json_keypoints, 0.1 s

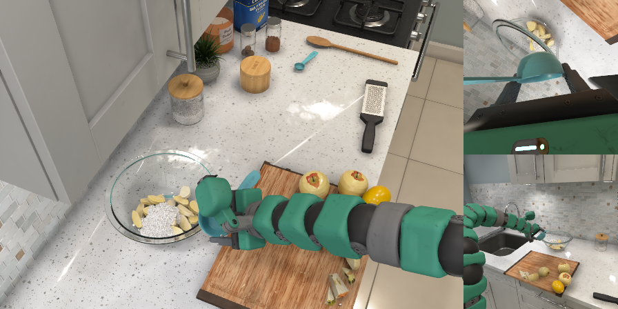R 712 122 1079, 78 -14 -61, -37 68 -63, 77. Camera 430 652 1973, 27 -59 -76, -92 -40 -2
{"arm": {"points": [618.6, 139.7, 1153.0, 729.8, 89.0, 1110.1, 693.9, 155.6, 1048.9]}}

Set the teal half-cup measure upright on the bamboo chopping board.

{"arm": {"points": [600.3, 147.4, 1147.0, 699.8, 89.4, 1091.7, 680.8, 163.7, 1049.1]}}
